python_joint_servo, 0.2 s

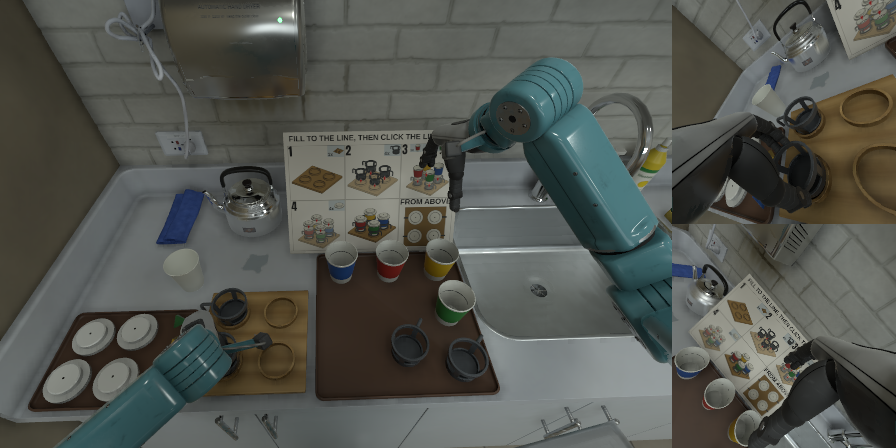R joints 38 38 -19 114 36 -98 29, 491 -284 310, 0 0 -100, 100 0 0, 96, tips 15 -12 123, 21 106 124, 4 106 125. L joints 17 26 -54 111 -9 -91 78, 382 150 73, 0 0 -100, -92 -40 0, 66, tips 15 -5 125, 24 -86 126, 6 -86 125. Torso joints 519. Base. Head -12 47. Camera 97 -16 676, 67 -14 -73, -21 -98 0
right.servo_j([0.665, 0.672, -0.333, 1.989, 0.635, -1.703, 0.512])
right.gripper.move(0.096)
right.move_thumb(0.015, -0.012, 0.123)
right.move_index(0.021, 0.106, 0.124)
right.move_middle(0.004, 0.106, 0.125)
left.servo_j([0.293, 0.449, -0.943, 1.937, -0.150, -1.593, 1.365])
left.gripper.move(0.066)
left.move_thumb(0.015, -0.005, 0.125)
left.move_index(0.024, -0.086, 0.126)
left.move_middle(0.006, -0.086, 0.125)
torso.move(0.519)
base.move(0.000, 0.000, 0.000)
head.move(-0.210, 0.820)

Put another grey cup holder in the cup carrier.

left.servo_j([0.287, 0.447, -0.945, 1.919, -0.156, -1.574, 1.371])
left.gripper.move(0.051)
left.move_thumb(0.015, -0.015, 0.125)
left.move_index(0.024, -0.081, 0.126)
left.move_middle(0.006, -0.081, 0.125)
head.move(-0.209, 0.819)
